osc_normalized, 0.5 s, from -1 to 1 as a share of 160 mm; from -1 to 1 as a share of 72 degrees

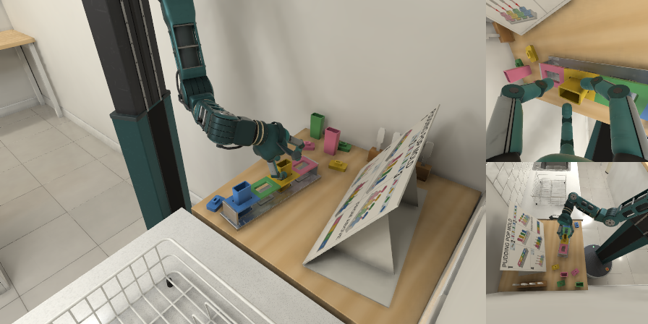R 455 -188 1019, 26 46 -85, -82 -35 -44, 51, tips 0 -34 153, 29 17 153, -29 17 153. Base. Camera 599 -906 1549, -28 76 -59, 95 32 -5

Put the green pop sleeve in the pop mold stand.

[0.043, 0.515, 0.186, -0.104, -0.163, 0.298, 0.07, 0.000, -0.041, 0.000, 0.037, 0.025, 0.000, -0.035, 0.021, 0.000, 0.000, 0.000, 0.000]
